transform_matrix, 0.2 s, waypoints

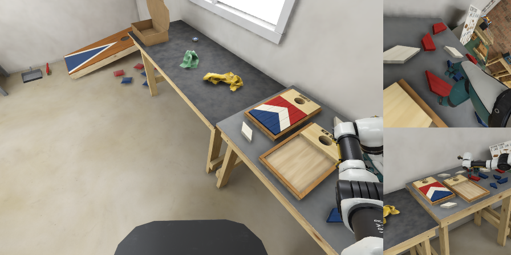R 347 -686 44, 0 1 -100, -67 -74 0, 62, tips 15 8 125, 24 85 125, 6 85 125, -10 40 66, -21 39 60. Base. Head -1 50. Camera 70 -8 679, 63 -1 -78, -2 -100 0
matrix: 0.741 -0.671 0.001 0.347 -0.671 -0.741 0.006 -0.686 -0.003 -0.005 -1.000 0.044; gripper: 0.062; thumb: 0.015 0.008 0.125; index: 0.024 0.085 0.125; middle: 0.006 0.085 0.125; ring: -0.010 0.040 0.066; little: -0.021 0.039 0.060
base: 0.000 0.000 0.000
head: -0.023 0.881

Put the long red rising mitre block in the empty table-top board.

matrix: 0.742 -0.671 0.002 0.349 -0.671 -0.742 0.001 -0.687 0.001 -0.002 -1.000 0.023; gripper: 0.063; index: 0.024 0.086 0.125; middle: 0.006 0.086 0.125; ring: -0.010 0.041 0.066
base: 0.000 0.000 0.001
